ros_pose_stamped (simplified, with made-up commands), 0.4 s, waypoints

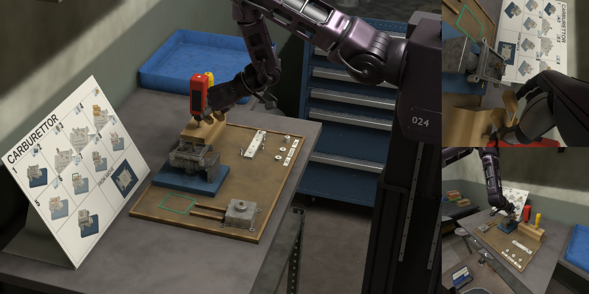R 28 -562 1069, -36 -50 -79, 81 -58 0, 30, tips 12 10 104, 13 68 105, 5 38 54, -8 35 48, -18 35 44. Base. Camera 1548 127 2002, -78 -34 -53, -41 91 1
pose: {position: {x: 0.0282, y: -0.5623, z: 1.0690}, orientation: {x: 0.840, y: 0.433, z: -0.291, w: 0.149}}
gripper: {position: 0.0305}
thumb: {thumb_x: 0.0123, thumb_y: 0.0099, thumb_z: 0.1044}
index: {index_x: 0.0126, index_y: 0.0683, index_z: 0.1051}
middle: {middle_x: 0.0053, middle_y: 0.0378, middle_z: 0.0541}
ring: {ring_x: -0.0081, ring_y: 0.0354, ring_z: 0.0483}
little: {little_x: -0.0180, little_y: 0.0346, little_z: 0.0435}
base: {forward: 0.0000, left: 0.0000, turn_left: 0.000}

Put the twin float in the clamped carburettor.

pose: {position: {x: 0.0813, y: -0.5693, z: 1.0666}, orientation: {x: 0.714, y: 0.619, z: -0.248, w: 0.212}}
gripper: {position: 0.0153}
thumb: {thumb_x: 0.0125, thumb_y: 0.0176, thumb_z: 0.1037}
index: {index_x: 0.0132, index_y: 0.0610, index_z: 0.1044}
middle: {middle_x: 0.0054, middle_y: 0.0378, middle_z: 0.0540}
ring: {ring_x: -0.0083, ring_y: 0.0347, ring_z: 0.0491}
little: {little_x: -0.0177, little_y: 0.0346, little_z: 0.0434}
